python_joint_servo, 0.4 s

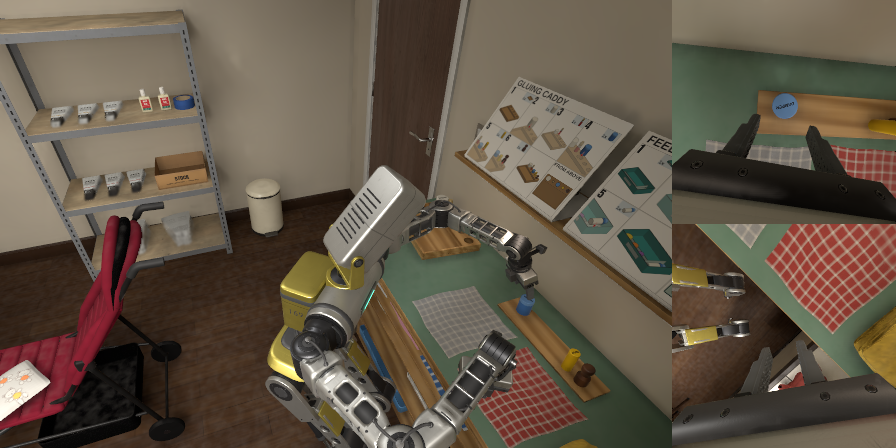R joints 96 32 -81 99 102 -94 -32, 429 -77 172, -3 15 -99, 98 18 0, 34. L joints 90 62 -83 94 70 -88 65, 526 392 132, 32 22 -92, 57 -82 0, 64. Torso joints 312. Base. Camera 328 -710 1093, -32 73 -60, 91 41 0
right.servo_j([1.682, 0.554, -1.410, 1.724, 1.779, -1.645, -0.555])
right.gripper.move(0.034)
left.servo_j([1.575, 1.087, -1.450, 1.633, 1.217, -1.533, 1.140])
left.gripper.move(0.064)
torso.move(0.312)
base.move(0.000, 0.000, 0.000)

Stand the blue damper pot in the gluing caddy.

left.servo_j([1.520, 1.076, -1.462, 1.581, 1.189, -1.459, 1.121])
